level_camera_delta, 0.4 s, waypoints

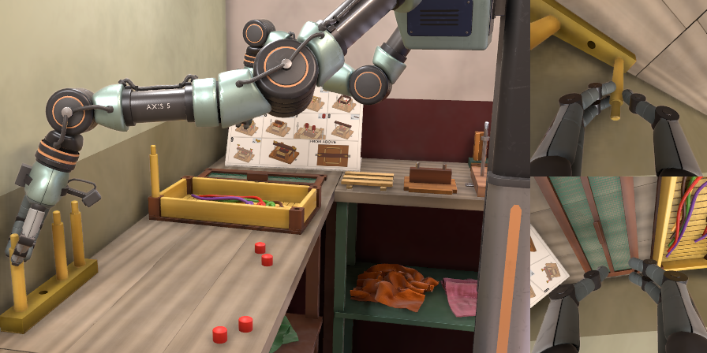R -53 288 1673, -16 98 6, -36 0 -93, 28, tips 0 -23 146, 12 22 147, -12 22 147. L -377 358 902, -40 91 -12, 29 0 -96, 8, tips 0 12 145, 12 -12 146, -12 -14 147. Base. Camera 1278, 0 26 97, 100 0 0

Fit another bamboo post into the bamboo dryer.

R500500500500500500499t500500500i500500500m500500500 L500494500500500500492t500484492i500513494m500514494 B500500500
